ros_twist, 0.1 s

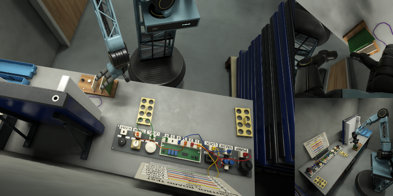R 420 -337 165, -24 -18 -95, 43 -90 7, 34, tips 0 -30 158, 30 122 159, 0 28 160, -30 125 157. Base. Camera 993 -209 1140, -36 3 -93, 15 99 -3

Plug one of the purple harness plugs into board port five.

twist: {linear: {x: -0.012, y: -0.280, z: -0.017}, angular: {x: -0.16, y: 0.21, z: 0.67}}
gripper: {position: 0.034}
thumb: {thumb_x: 0.000, thumb_y: 0.000, thumb_z: 0.000}
index: {index_x: 0.000, index_y: 0.000, index_z: 0.000}
middle: {middle_x: 0.000, middle_y: 0.000, middle_z: 0.000}
ring: {ring_x: 0.000, ring_y: 0.000, ring_z: 0.000}
cmd_vel: {linear: {x: 0.000, y: 0.000}, angular: {z: 0.00}}
